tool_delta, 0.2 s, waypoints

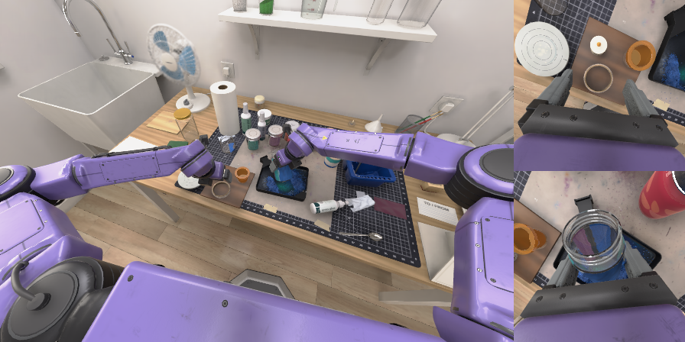R 98 530 426, -18 93 32, 89 2 45, 73. L -146 507 349, 4 93 37, 99 0 -12, 88. Base. Head 12 53. Camera 609, 0 80 60, 100 0 0

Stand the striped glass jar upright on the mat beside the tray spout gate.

R503499495504520494490 L500500500500500500500 B500500500
